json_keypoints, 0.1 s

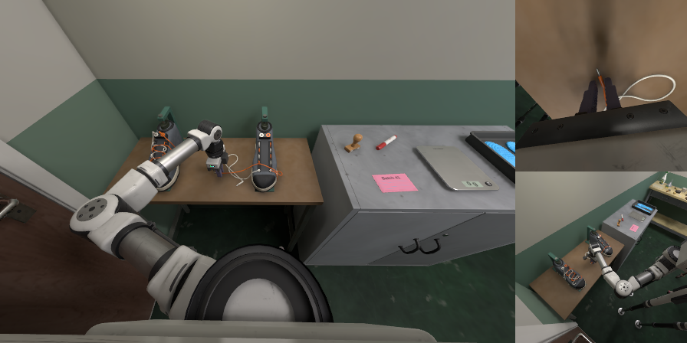R 723 173 12, 1 1 -100, 100 -9 0, 15. Base. Camera 246 1 602, 63 1 -77, 1 -100 0
{"arm": {"points": [722.2, 172.2, 132.1, 705.5, 174.8, 12.1, 740.3, 171.7, 12.2]}, "base": [0.0, 0.0, 0.000]}

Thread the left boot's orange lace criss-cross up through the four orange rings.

{"arm": {"points": [722.3, 170.4, 131.1, 713.0, 171.3, 11.1, 732.9, 169.5, 11.2]}, "base": [0.0, 0.1, 0.000]}
